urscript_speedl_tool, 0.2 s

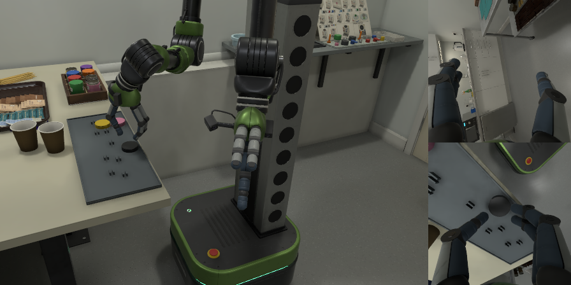R -234 494 917, 1 100 0, 96 -1 -27, 38, tips 0 -28 146, 12 27 146, -12 27 147. L 58 354 486, -14 46 -88, 7 89 45, 126, tips 0 75 145, 12 -74 147, -12 -74 147. Base. Camera 1306, 1 50 87, 100 -3 0

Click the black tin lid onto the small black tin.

speedl(in_tool([0.000, 0.000, 0.015, 0.00, 0.00, 0.00]), a=5) # right
rq_move(177) # right
set_thumb([0.000, 0.000, 0.000]) # right
set_index([0.000, 0.000, 0.000]) # right
set_middle([0.000, 0.000, 0.000]) # right
speedl(in_tool([0.000, 0.000, 0.000, 0.00, 0.00, 0.00]), a=5) # left
rq_move(0) # left
set_thumb([0.000, 0.000, 0.000]) # left
set_index([0.000, 0.000, 0.000]) # left
set_middle([0.000, 0.000, 0.000]) # left
set_base([0.000, 0.000, 0.00])
